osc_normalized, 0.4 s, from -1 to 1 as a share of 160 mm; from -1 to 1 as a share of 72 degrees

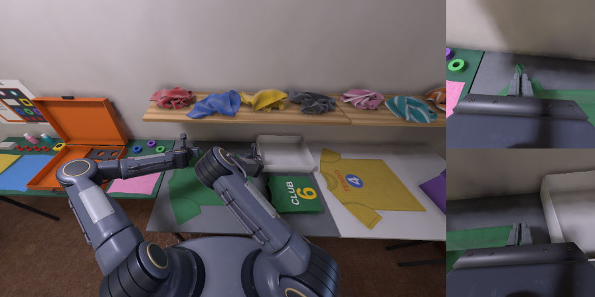R 618 -144 83, 81 -2 -59, -2 -100 0, 5. L 619 178 144, 81 -2 -59, -2 -100 0, 5. Base. Head 0 48. Camera 52 2 774, 67 0 -74, 0 -100 0

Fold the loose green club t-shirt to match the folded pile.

[0.082, -0.001, 0.002, 0.000, 0.000, 0.000, 0.88, 0.206, -0.004, 0.002, 0.000, -0.006, 0.000, 0.88, 0.000, 0.000, 0.000, 0.000, 0.000]
